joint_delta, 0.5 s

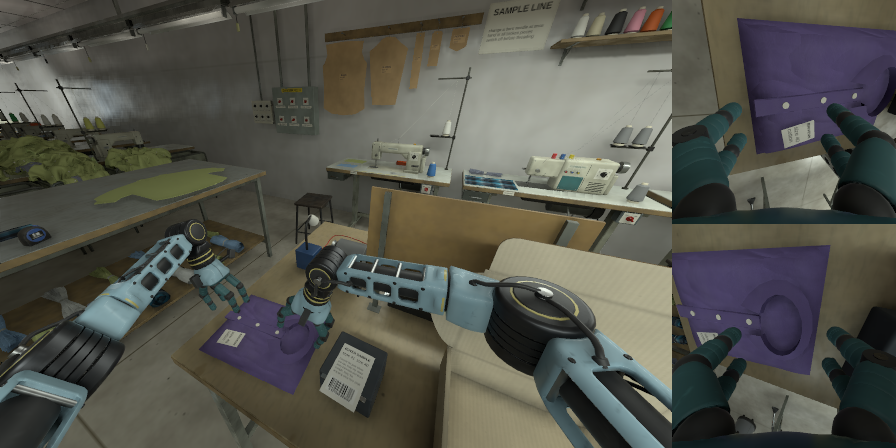R joints 89 6 -96 75 -89 65 -5, 507 108 92, 11 31 -95, -26 -91 -33, 84, tips 19 -50 131, 19 50 131, -19 50 131, -19 -50 131. L joints 68 35 -45 45 73 -103 74, 581 332 83, -10 -31 -95, -31 -89 33, 83, tips 19 50 131, 19 -50 131, -19 -50 131, -19 50 131. Torso joints 633. Base. Camera 147 7 580, 88 4 -48, 5 -100 0

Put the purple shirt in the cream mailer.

R491485494478499499511501t500500500i500500501m500500501r500500501 L503495497491494502504501t500500500i500500499m500500499r500500499 B500500500
